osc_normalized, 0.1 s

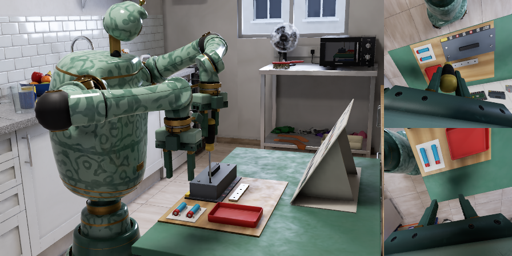R 417 -339 177, 0 1 -100, 99 -11 0, 50. L 432 -82 227, -2 -5 -100, 56 83 -5, 29. Base. Camera 768 -1375 568, -28 93 -24, 96 28 -3

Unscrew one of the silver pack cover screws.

[0.000, 0.000, 0.000, 0.000, 0.000, 0.000, 0.09, 0.004, 0.013, -0.007, 0.000, 0.000, 0.000, 0.65, 0.000, 0.000, 0.000]
